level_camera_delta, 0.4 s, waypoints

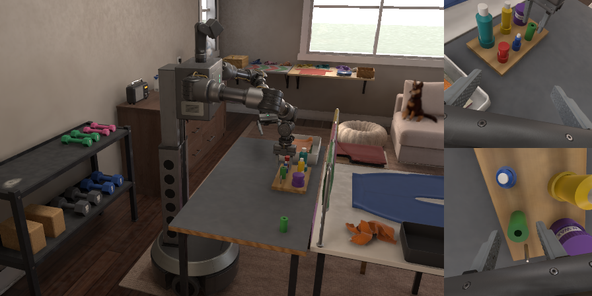R 326 817 1832, 0 100 0, 95 0 -32, 55. L 290 727 2103, 19 63 -75, -97 0 -24, 107. Base. Camera 906, 0 36 93, 100 -1 0

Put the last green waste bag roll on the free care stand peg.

R492467450 L500500500 B500500500
